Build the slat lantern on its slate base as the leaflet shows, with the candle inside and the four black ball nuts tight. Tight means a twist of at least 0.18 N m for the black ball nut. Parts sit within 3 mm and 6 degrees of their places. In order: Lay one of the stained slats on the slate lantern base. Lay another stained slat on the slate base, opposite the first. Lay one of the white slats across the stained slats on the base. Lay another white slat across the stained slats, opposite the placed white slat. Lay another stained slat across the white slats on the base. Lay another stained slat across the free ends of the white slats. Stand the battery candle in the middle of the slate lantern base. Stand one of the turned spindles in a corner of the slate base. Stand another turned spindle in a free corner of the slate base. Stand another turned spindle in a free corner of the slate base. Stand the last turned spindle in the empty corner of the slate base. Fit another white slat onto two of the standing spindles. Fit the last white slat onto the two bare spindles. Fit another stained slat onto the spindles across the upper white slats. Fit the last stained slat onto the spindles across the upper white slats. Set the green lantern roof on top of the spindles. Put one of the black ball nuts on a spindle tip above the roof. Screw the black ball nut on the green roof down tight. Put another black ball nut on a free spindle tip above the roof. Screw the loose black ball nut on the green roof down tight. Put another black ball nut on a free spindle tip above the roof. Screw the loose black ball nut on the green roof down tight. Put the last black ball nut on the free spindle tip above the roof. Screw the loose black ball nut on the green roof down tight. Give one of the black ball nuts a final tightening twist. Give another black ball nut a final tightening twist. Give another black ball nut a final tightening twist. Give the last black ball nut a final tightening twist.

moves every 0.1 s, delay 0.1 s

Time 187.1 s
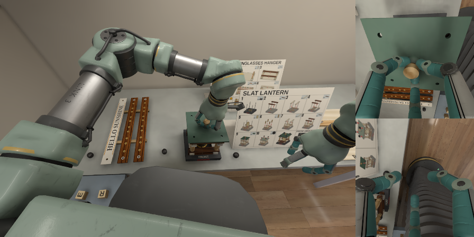C551 R598605288500600500473500404053t500465647i530517647m470517647e645546236 L531607328497599512550512414016t500511645i516492646m484491645e464536328 E508550

L499513499t500497498
L499513499i479504490m518503493
L499509500t500492496i482510490m513509494
hold
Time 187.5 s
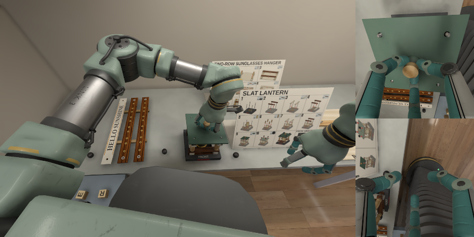C551 R598605288500600500473500404053t500465647i530517647m470517647e645546237 L531611328497599512550512414016t500512645i517491647m486491644e464540329 E508550

Li483509491
Lm515508492
hold
L499500499t500493497i488506494m512506495
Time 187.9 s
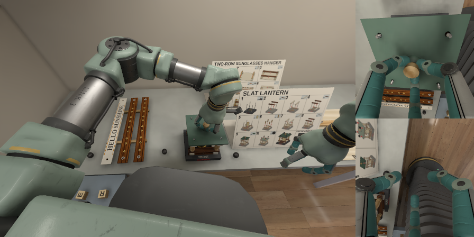C551 R598605288500600500473500404053t500465647i530517647m470517647e645546236 L531611328498599512550511414017t500512645i517492647m485492645e464540329 E508550

Lt500498499i496502498m504502498
Lt500501500i501500500m499500500
Lt500502500i502499500m498499500
Lt500504500i503498500m497498500
L499499499t500505500i503498500m496498500
Lt500516501i508494500m490494501
Lt500515502i506495500m492495501
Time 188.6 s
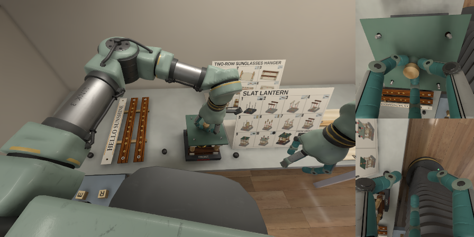C551 R598605288500600499473500404053t500465647i530517647m470517647e645546236 L531612328497599512550511414025t500517645i521490647m481490645e464540329 E508550

Lt500510501m495496501
Lt500505501
L499497499499500500500t500504501
L499484500493499498500m499500500
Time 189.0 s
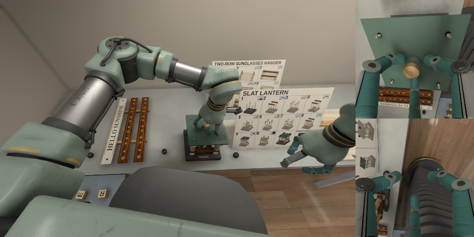C551 R598605288500600500474500404053t500465647i530517647m470517647e645546236 L531611328497599512550511414042t500528646i526486647m475485646e464540329 E508550

L497470500488498497500t500504501
L487463500489494497500t500500501
L475468497494488498500t500499500
L455485494498479500500
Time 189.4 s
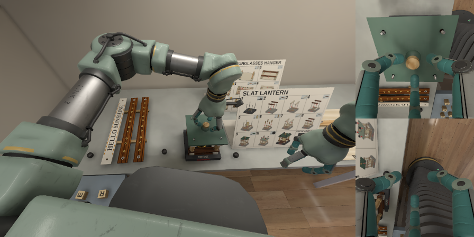C551 R598605288500600499473499404053t500465647i530517647m470517647e645546236 L529603328500600500554500416045t500531647i526485647m474485646e457536329 E508550

L439502492499470500500
L427515491500464500500
L424520491500462500500
L424521491500463501500e429526491
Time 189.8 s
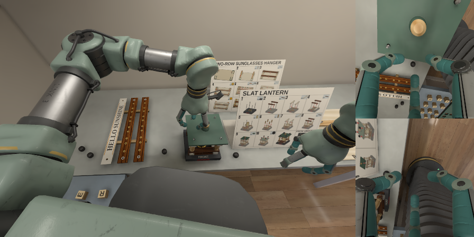C551 R598605288500600500473500404053t500465647i530517647m470517647e645546236 L512602326500600500576500435044t500530647i526485647m474485646e441538330 E508550

L425522491499463501500e429528485
L425522491500463501500e427527479
L425523491500463500500e427523471
L425523490500463500500
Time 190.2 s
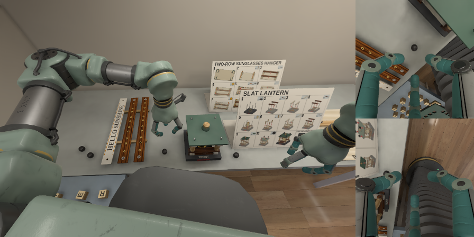C551 R598606288500600500473500404053t500465647i530517647m470517647e645546236 L483612323500600500598500481044t500530647i526485647m474485646e409549322 E508550

L425524490500463500500
L425522490499463501500
L425522491500463501500
L425523491500463501500
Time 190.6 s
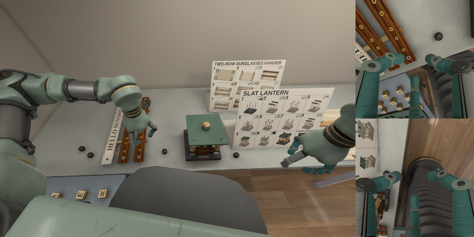C551 R598605288500600500473500404053t500465647i530517647m470517647e646546236 L461619320501600500598499520044t500530647i526485647m474485646e391554311 E508550

L425523491500464501500
L425523491500464501500
L426522491500463500500
L426522491500463500500
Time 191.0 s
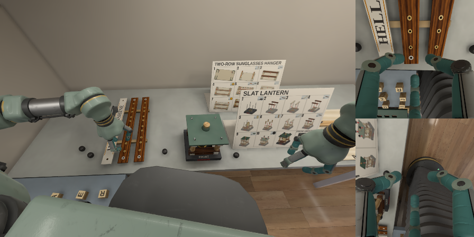C551 R598605288500600500473500404053t500465647i530517647m470517647e646546236 L431628317500600499576500565044t500530647i526485647m474485646e368557283 E508550

L426522491500463500500
L428522491500465501500
L433520492500467501500
L447516493500474501500
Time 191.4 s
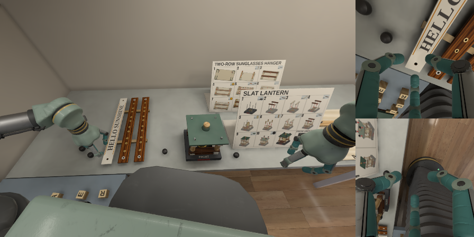C551 R598605288500600500473500404053t500465647i530517647m470517647e646546237 L406636315501600499541501591044t500530647i526485647m474485646e360555264 E508550

L461511495501481501500
L478505497501489501500
hold
hold
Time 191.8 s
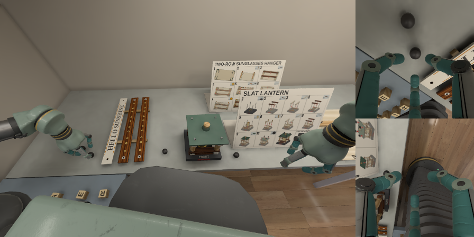C551 R598605288500600500473500404053t500465647i530517647m470517647e646546237 L393640313500600500521500598044t500530647i526485647m474485646e359553259 E508550

L501499499500500500500
R500499499
L501501500
L501508502
L502516504500501500500
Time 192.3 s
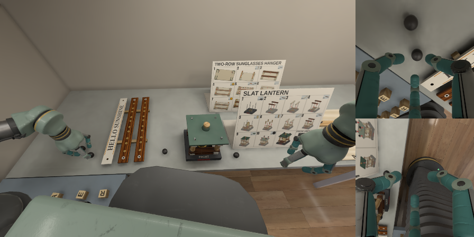C551 R598605288500600500473500404053t500465647i530517647m470517647e646546237 L393641314500600500519500598044t500530647i526485647m474485646e359553259 E508550

L502521503
L501521501
L500518500
L500513499
